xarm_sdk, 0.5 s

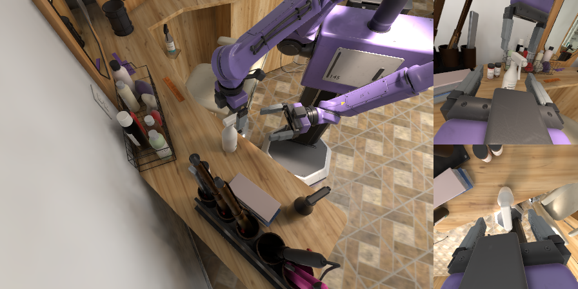R 440 -365 229, 0 0 -100, -59 -81 0, 94. L 412 -244 187, 50 -87 0, -87 -50 0, 94. Camera 833 -239 812, -42 -20 -89, -34 94 -5
right.set_servo_cartesian([440.5, -365.5, 228.8, 179.9, -0.1, -35.9])
right.set_gripper_position(850)
left.set_servo_cartesian([411.7, -243.8, 186.5, 13.5, -89.8, 106.5])
left.set_gripper_position(850)

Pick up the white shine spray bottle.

right.set_servo_cartesian([440.6, -365.9, 214.0, 179.9, -0.1, -36.7])
left.set_servo_cartesian([411.7, -243.9, 186.6, 17.4, -89.8, 102.7])
